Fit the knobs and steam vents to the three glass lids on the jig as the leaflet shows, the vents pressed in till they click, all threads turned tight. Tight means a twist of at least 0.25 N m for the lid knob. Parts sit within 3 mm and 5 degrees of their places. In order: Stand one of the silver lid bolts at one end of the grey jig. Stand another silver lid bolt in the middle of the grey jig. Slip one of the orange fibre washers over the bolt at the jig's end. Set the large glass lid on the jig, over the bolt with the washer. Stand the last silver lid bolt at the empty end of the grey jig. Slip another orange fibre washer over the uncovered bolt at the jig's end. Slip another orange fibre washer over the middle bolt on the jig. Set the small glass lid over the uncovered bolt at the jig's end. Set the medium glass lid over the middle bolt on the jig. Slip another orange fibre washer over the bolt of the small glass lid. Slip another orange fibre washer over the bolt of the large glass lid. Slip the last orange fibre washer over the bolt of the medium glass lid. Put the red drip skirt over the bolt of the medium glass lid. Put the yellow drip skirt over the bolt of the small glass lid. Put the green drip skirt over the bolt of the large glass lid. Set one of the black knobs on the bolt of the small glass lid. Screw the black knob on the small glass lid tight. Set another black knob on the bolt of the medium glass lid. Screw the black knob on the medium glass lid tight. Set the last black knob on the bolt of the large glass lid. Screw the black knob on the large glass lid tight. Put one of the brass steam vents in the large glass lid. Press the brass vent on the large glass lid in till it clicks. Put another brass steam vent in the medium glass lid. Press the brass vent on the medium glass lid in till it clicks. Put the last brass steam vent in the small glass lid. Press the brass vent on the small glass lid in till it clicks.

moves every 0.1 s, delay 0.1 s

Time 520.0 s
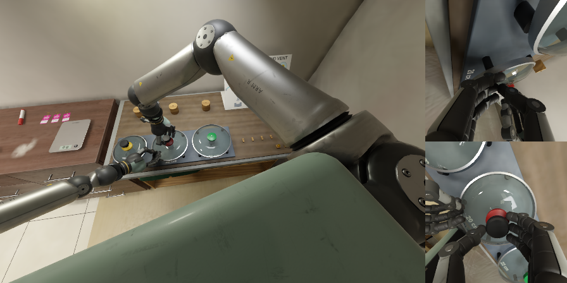C558 R444653349500600501530499595038t500474644i523526646m500529647r477525646e505539334 L431663331551558564450459576000t500510641i523506642m500497645r477502644e363571237

R501500500500501500500t500520493i500490498m500482496r500491498 Lt500496498i500497502m500504499r500497501
R501500500500504500500t500518494m500479495 L502504500t500503501i500493504m500501501r500492504
R501500500500508500500 Lt500508503i500491504m500498502r500490505
R501500500500517500500i500489498m500478495 Lt500507502m500497502
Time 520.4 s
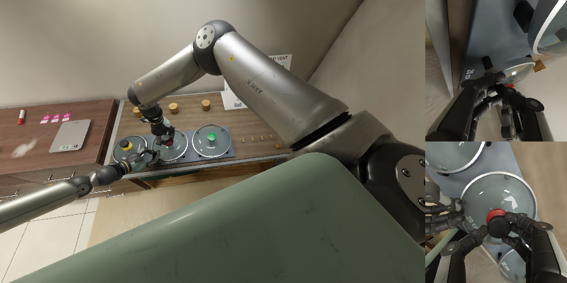C559 R444653349500600501532499595035t500478643i523523645m500531647r477516644e505539333 L431663331551557564450459576000t500509641i523506642m500496645r477505642e363571237

R501500501500534501500 Li500492504r500496502
R500501501500548501500t500517494i500491498m500479495 Lt500496498i500496502m500501500r500502499
R500501501500554500500t500512496i500494498m500482496r500503501 Lt500485493i500501500m500507497r500508496
R500501501499554500500t500513496 Lt500478489i500504498m500511495r500511494
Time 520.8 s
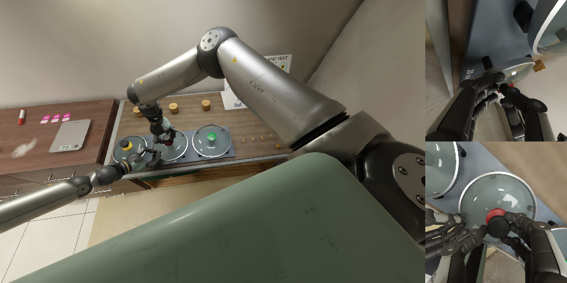C558 R443653349500600501572500570035t500477644i523522646m500530647r477514644e507543335 L431663331551557564450459576000t500514642i523505642m500497645r477498646e363571237

R501501502499554501500t500512496m500483496 Lt500482491i500502499m500509496r500508496
R501501502500554501500i500495498r500501500 Lt500491496i500498501m500506498r500501500
R501501501500554500500t500513496i500495499 Lt500499499i500494503m500503500r500495503
R502501501500554500500m500484496 Lt500505502i500491505m500499502r500492505
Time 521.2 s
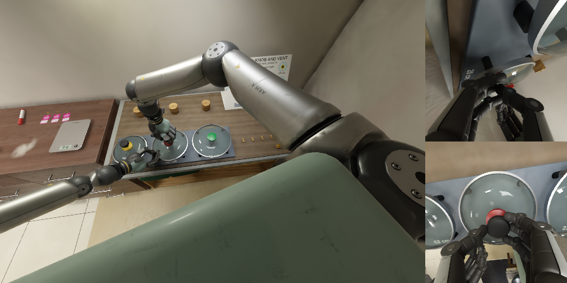C559 R443653349500600500600500496036t500477644i523522646m500530647r477517644e509550336 L431663331551557564450459576000t500507640i523508641m500496645r477507641e363572237

R502501502500553500500e501507500 Lt500508503i500491504m500497502r500492504
R502501502500554501500t500514495m500483496r500499500e500501501 Li500492504
R502501501500554501500t500517494i500493498m500482496r500498500e499500501 Lt500504501
R503501501499554501500t500519493i500492497m500481495r500497499e501500501 Lt500495498i500496502m500501500r500502499
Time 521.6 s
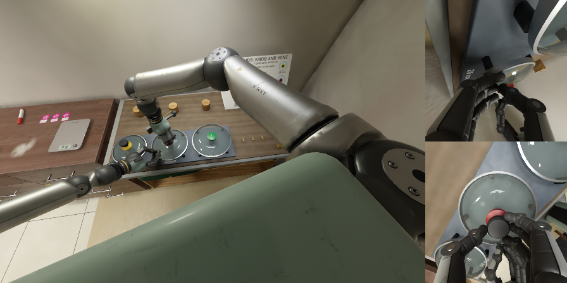C558 R443652350500600501566501425036t500476644i523522646m500530647r477517644e510553337 L431662331551557564450459576000t500514642i523505642m500497645r477499646e363571237

R503501501499554501500t500520492i500491497m500480495r500497499e501500501 L502503501t500484493i500501500m500507498r500508496
R503501501500554500500t500521492i500490497m500479494r500496499e499501500 Lt500477489i500504498m500511495r500511494
R503501500500554500500e501500500 L502503500t500482491i500503499m500509496r500508495
R503501500500554500500e500499500 L502503500t500491495i500499501m500506498r500501499
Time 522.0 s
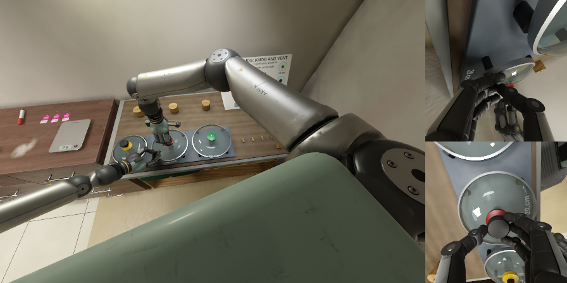C559 R443653351500600500490500401035t500477644i523522645m500530647r477514644e510554337 L431663331551558564450459576000t500509641i523507642m500497645r477504643e363571237

R503501500500554501500e500500502 Lt500499499i500494503m500503500r500495503
R503501499500554501500t500518494i500491498m500479495r500501501e501500502 Lt500505501i500491504m500499501r500491504
R503501499500554500500t500521492i500490497m500478494r500499500e500501500 Lt500507502i500491504m500497502r500491504
R503501499500554500500e499500500 Lt500506502r500494503
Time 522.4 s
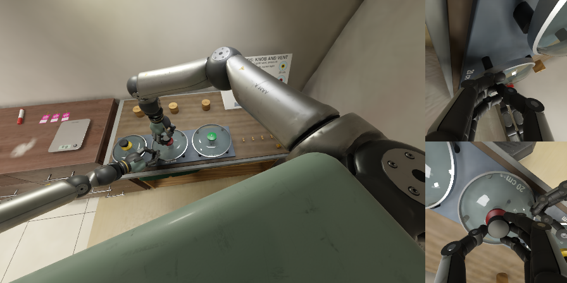C559 R444652351500600500421500439035t500477644i523522646m500530647r477513644e511553338 L431662331551557564450459576000t500510641i523506642m500496645r477504643e363571237

R502501498500555500500t500518494i500491498m500479495r500500499e500498499
R502501498500554501500t500521492i500490497m500478494r500499499e501499501 Lt500495498i500496502m500502500r500502499
R502501498500554501500e501500501 Lt500484493i500501500m500507497r500508496
R501501498500554500500r500499500e498501499 Lt500478489i500504498m500511495r500512494
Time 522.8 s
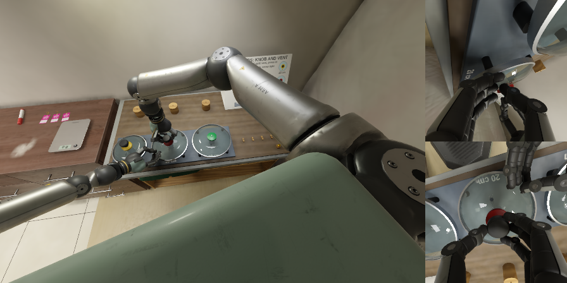C559 R444653350500600500401500516035t500477644i523522646m500530647r477514644e512553338 L431663331551558564450459576001t500514642i523505642m500496645r477498646e363571237

R501501498500554500500t500518493i500491497m500479494r500501500 Lt500482491i500502499m500509496r500509496
R500501499500546500500t500521492i500490497m500478494r500499500e500508499 Lt500491495i500498501m500506498r500501499
R501501500500525500500 L502504501t500499499i500494503m500503500r500495503
Lt500505502i500491505m500500502r500491505
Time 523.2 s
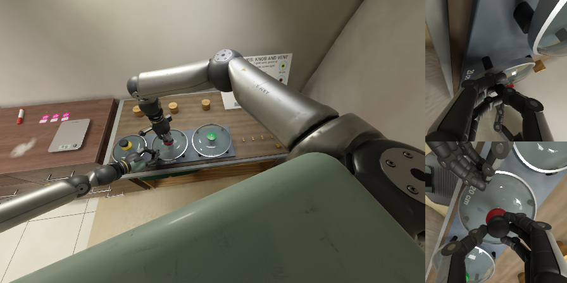C559 R444652349500600501440500580035t500477644i523522645m500530647r477514644e512555338 L431662331551557564450459576000t500507640i523508641m500496645r477508641e363571237

Rt500519492i500491497m500479494r500500501 L502503501t500508502i500491504m500497502r500491504
Lt500506502m500497502
Rt500521492i500490497m500478494r500499500 Li500492504r500497501
Rr500499499 Lt500495498i500496502m500502500r500502499
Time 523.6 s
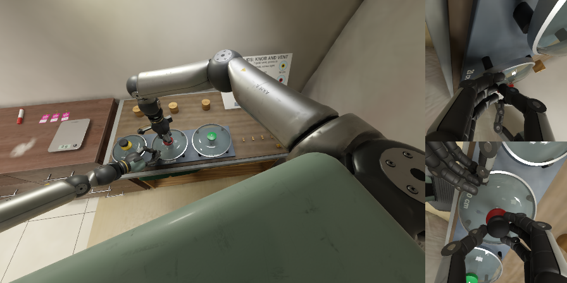C558 R444652349500600501445500583035t500477644i523522645m500530647r477514644e512555338 L431662332551557564450459576000t500514642i523505642m500496645r477499645e363571237

R501501500500502501500 Lt500484493i500501500m500507497r500508496
R501501500500514501500t500516495i500493498m500481495r500502500 Lt500478489i500504498m500511495r500511494
R500501500500526500500 L502504501t500483492i500503499m500510496r500509496
R500501500500521500500t500518493i500491497m500479494r500501500 Lt500492496i500499501m500507498r500502499
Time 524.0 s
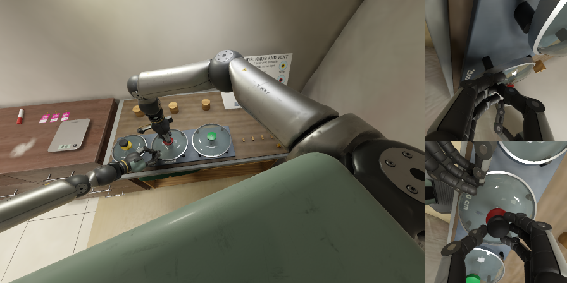C558 R444652349500600501452499588035t500477644i523522645m500530647r477514644e513556338 L431662331551558564450459576000t500509640i523506641m500497644r477504643e363571237

Rt500521491i500490497r500498499 Lt500499499i500495503m500503500r500496503
R501501500500502500500t500521492 Lt500506502i500492505m500500502r500492505
Rm500478494 Lt500507502i500492504m500498502r500492504
Rr500499500 Lt500506502
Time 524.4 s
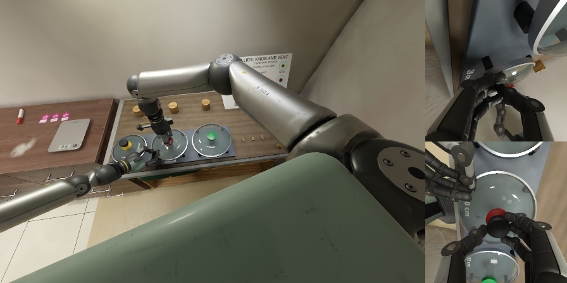C558 R444652349500600500470500595035t500477644i523522645m500530647r477514644e512557338 L431662332551557564450459576000t500510641i523506642m500497645r477504643e363571237

Lr500497501
L502503501t500494498i500496502m500502500r500503499
R501501501t500516495i500493498m500481495r500502501 Lt500483493i500501500m500508497r500508496
Rt500514496i500494499m500482496 Lt500477489i500504498m500511495r500511494
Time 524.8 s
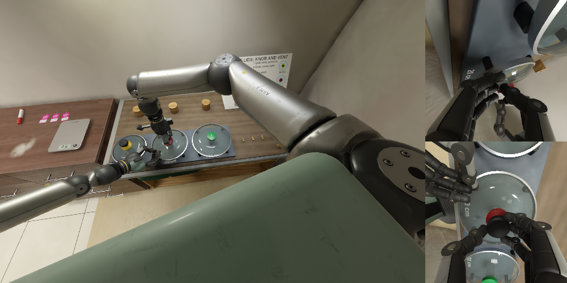C558 R444652349500600500470500595035t500477644i523522645m500530647r477514644e512557338 L431662331551558564450459576000t500515642i523506642m500497645r477499645e363571237

R501501501t500516494i500493498m500481495r500501500 L502503501t500483492i500503499m500510496r500508496
Rt500519493i500492498m500480495r500499500 L502504501t500492496i500499501m500506498r500501500
Rt500521492i500491497m500479494r500497499 Lt500499499i500494503m500503499r500495503
L502504501t500506501i500491504m500500501r500491504
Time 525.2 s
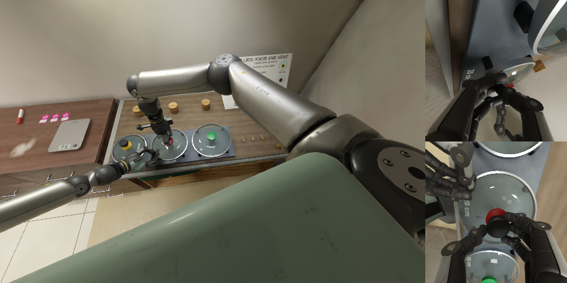C558 R444652349500600500470500595036t500477645i523522645m500530647r477515644e512557338 L431662331551557564450459576000t500508641i523508641m500496645r477509641e363571237

Rt500520492m500480494 Lt500507502i500492504m500498502r500491504
Rt500510497i500496499m500490498r500499500 Lt500506502i500492504
Rt500499500i500500501m500500501r500501500
R501502501500499500500i500501500m500501500r500502500 Lt500492497i500497502m500503499r500504498
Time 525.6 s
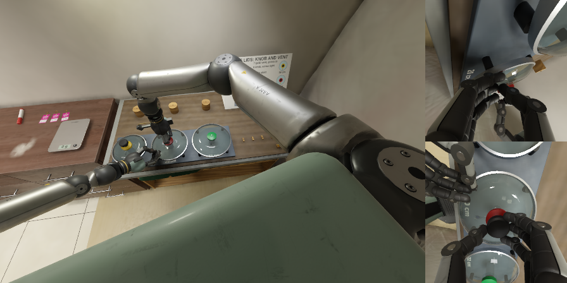C558 R444652349500600500470500595036t500477645i523522645m500530647r477514644e512557338 L431662331551557564450459576000t500514642i523506642m500497645r477500645e363571237

Rt500499500i500501500 Lt500481491i500502499m500509496r500509495
R501502500500497500500i500501500m500501500r500502501 Lt500478489i500504498m500511495r500511494
R501501500500494500500t500499500i500502500m500502500r500503501 Lt500485493i500501500m500509497r500506497
R501501501500481500500t500495500i500506500m500505500r500507501 L502503501t500493497i500498502m500505499r500499501
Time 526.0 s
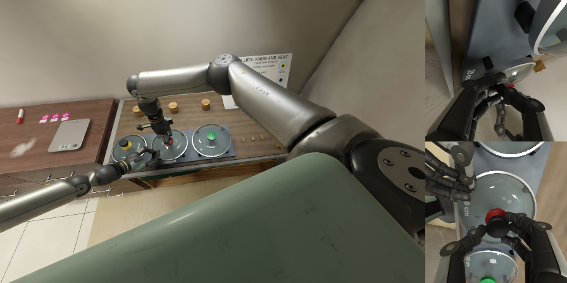C558 R444652349500600500467500595040t500474645i523523646m500531647r477515644e512557338 L431662331551557564450459576000t500509640i523507641m500497645r477506642e363571237

R502501501500463500500t500492500i500508500m500505499r500513501e500488499 Lt500500499i500494504m500502501r500494504
R502500501500452500500t500491499m500503499r500513501 Lt500507502i500491504m500499502r500491505
R501500501500448500500t500495500i500504501m500500499r500510501 Lt500507502m500498502
R501502501500447500500t500499500m500498500
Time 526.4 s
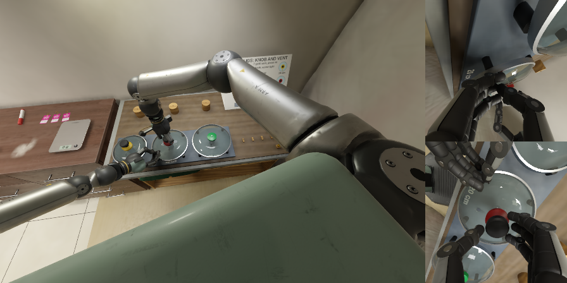C558 R444653350500600500427500569050t500468645i523530646m500535647r477525645e511555337 L431663331551557564450459576000t500510641i523506643m500497645r477503644e363571237

R501500502501447500500m500497500r500503501e497484498 Li500492504
R501500501501447500500m500497500 Lt500491497i500497502m500503499r500504498
R501500501500447500500 L502503501t500481491i500502499m500508496r500509495
R500501502500447500500e493484495 Lt500478489i500504498m500511495r500511494
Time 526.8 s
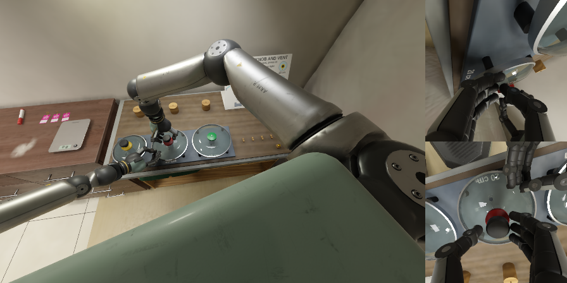C558 R444653350500600501400500496049t500467645i523531647m500533647r477531646e510548337 L431663331551558564450459576000t500514642i523506642m500497645r477500646e363571237

R500501501500448499500m500499500 Lt500485492i500502499m500509496r500506496
R500500500500448499500e492490494 Lt500493497i500498502m500505499r500499501
R500501500500448500500e499499500 Lt500501500i500493504m500502500r500494504
R500501500500447500500e500502501 L502504501t500507502i500491505m500499502r500491505
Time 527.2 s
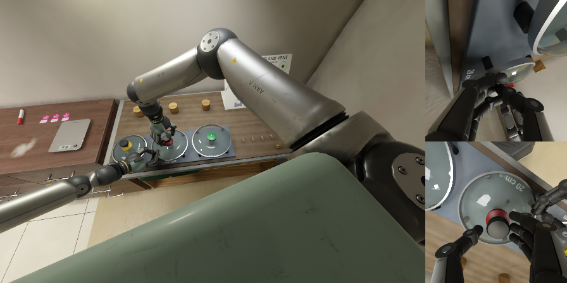C558 R444653351500600500433501426048t500467645i523531647m500532647r477531647e507543335 L431662331551557564450459576000t500508640i523508641m500497645r477508641e363571237

R500501500501448500500e499499500 Lt500507502i500492504m500498502r500492504
R499501499501447500500e498498499 Lr500495502
R500501499500447500500e498500498 L502503501
R500501500500447499500e498503499 Lt500491497i500497501m500503499r500504498
